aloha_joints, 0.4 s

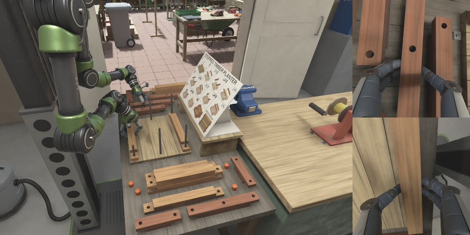R joints -71 -22 108 -37 -75 -103, 222 0 870, -3 0 -100, -100 -1 3, 31, tips 0 -25 144, 12 24 147, -12 24 146. L joints 48 -16 95 46 -103 33, 344 318 850, 41 -12 -91, -5 -99 11, 32, tips 0 23 144, 12 -26 146, -12 -26 146. Torso joints 775. Base. Camera 230 -921 1626, 21 78 -59, 97 -25 1
[0.834, -0.280, 1.663, 0.799, -1.799, 0.571, 0.25, 0.000, 0.023, 0.144, 0.012, -0.026, 0.146, -0.012, -0.026, 0.146, -1.235, -0.383, 1.891, -0.648, -1.312, -1.806, 0.25, 0.000, -0.025, 0.144, 0.012, 0.024, 0.147, -0.012, 0.024, 0.146, 0.775, 0.000, 0.000, 0.000]

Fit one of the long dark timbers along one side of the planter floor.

[0.836, -0.285, 1.683, 0.802, -1.812, 0.582, 0.13, 0.000, -0.007, 0.129, 0.012, 0.001, 0.136, -0.012, 0.002, 0.136, -1.238, -0.384, 1.882, -0.648, -1.307, -1.800, 0.13, 0.000, 0.000, 0.134, 0.012, 0.002, 0.138, -0.012, 0.002, 0.138, 0.775, 0.000, 0.000, 0.000]
